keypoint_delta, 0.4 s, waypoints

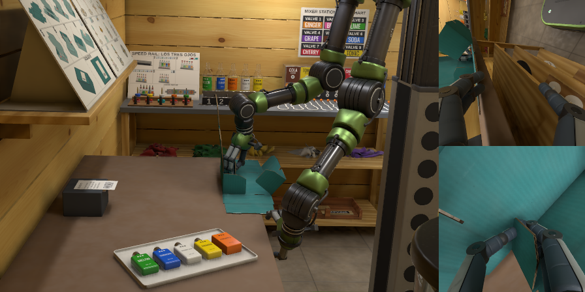R 64 606 1873, -30 93 -22, -57 -35 -74, 0, tips 0 1 141, 12 14 147, -12 11 147. L 179 667 1477, -22 46 86, 11 89 -45, 91, tips 0 55 146, 12 -53 147, -12 -53 146. Base. Camera 1422, 1 27 96, 100 -3 0

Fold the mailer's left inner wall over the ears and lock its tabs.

R499508499503502502503502502t500524484i500470485m500473486 L498489533501499506499488502t500501500i500499500m500499500
